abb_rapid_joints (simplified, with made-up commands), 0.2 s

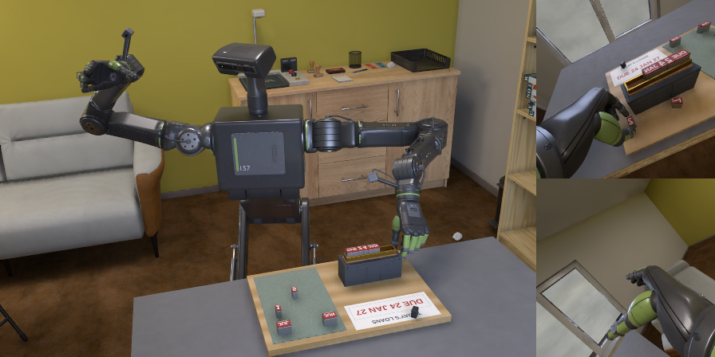R joints 16 102 45 125 67 -62 131, 380 -315 526, 83 55 -2, 54 -81 22, 96, tips 15 -12 123, 21 106 124, 4 106 125, -13 107 122, -28 104 102. L joints 115 91 -114 118 72 -55 54, 444 384 44, 8 -25 -96, -96 -27 -1, 11, tips 15 -28 125, 15 -65 125, 6 -43 74, -10 -40 66, -21 -39 60. Torso joints 291. Base. Camera 1630 185 820, -90 -9 -42, -7 100 -6
T_ROB_R: MoveAbsJ [15.7,102.2,45.3,124.7,67.4,-62.0,131.4], v10, fine, tool0;
T_ROB_R: g_MoveTo 96.0;
T_ROB_R: Set_thumb [14.9,-12.0,123.1];
T_ROB_R: Set_index [21.1,105.6,124.2];
T_ROB_R: Set_middle [3.9,106.3,125.3];
T_ROB_R: Set_ring [-12.6,106.7,121.6];
T_ROB_R: Set_little [-28.2,104.4,102.2];
T_ROB_L: MoveAbsJ [114.9,90.8,-114.0,118.1,71.8,-54.9,53.8], v10, fine, tool0;
T_ROB_L: g_MoveTo 11.4;
T_ROB_L: Set_thumb [15.2,-28.0,124.6];
T_ROB_L: Set_index [15.2,-65.4,125.3];
T_ROB_L: Set_middle [6.3,-43.5,74.3];
T_ROB_L: Set_ring [-10.4,-40.4,66.2];
T_ROB_L: Set_little [-21.5,-39.3,59.6];
Set_torso [291.5];
Set_base [0.0,0.0,0.0];

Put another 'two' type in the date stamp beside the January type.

T_ROB_L: MoveAbsJ [114.8,90.7,-114.1,118.0,71.7,-54.7,53.9], v10, fine, tool0;
T_ROB_L: g_MoveTo 11.8;
T_ROB_L: Set_thumb [15.3,-27.9,124.6];
T_ROB_L: Set_index [15.6,-65.8,125.7];
T_ROB_L: Set_middle [6.2,-43.6,74.0];
T_ROB_L: Set_little [-21.3,-39.2,59.8];
Set_base [-0.1,0.0,0.0];
